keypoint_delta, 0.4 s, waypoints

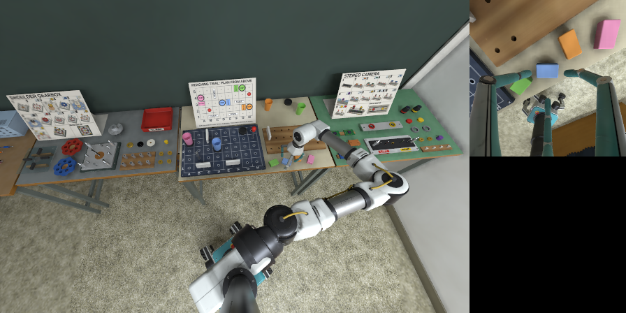R 314 975 475, 0 100 0, 58 0 -82, 80, tips 0 -46 199, 40 23 199, -40 23 199. Base. Head -36 62. Camera 1031, 0 89 46, 100 0 0

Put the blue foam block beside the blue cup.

R500538500497499505502499497t500501500i499500500m500500500 B500500500 E501500
